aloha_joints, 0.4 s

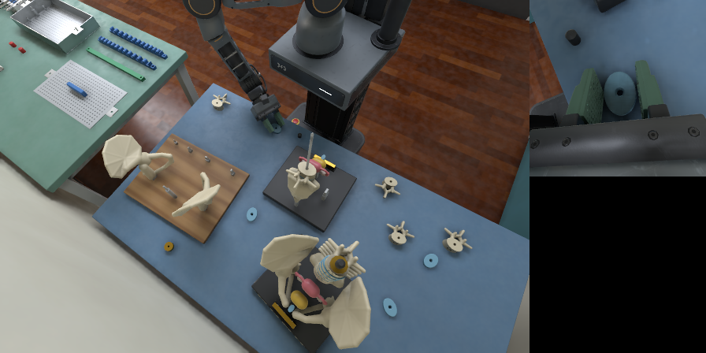R joints 46 80 120 73 52 -23, 267 -11 24, 24 83 -50, 96 -27 1, 37. Torso joints 582. Base. Camera 696 382 868, -26 -31 -91, -65 76 -7
[0.805, 1.395, 2.096, 1.266, 0.909, -0.396, 0.39, 0.582, 0.000, 0.000, 0.000]

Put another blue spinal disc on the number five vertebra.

[0.805, 1.395, 2.096, 1.266, 0.910, -0.396, 0.00, 0.582, 0.000, 0.000, 0.000]
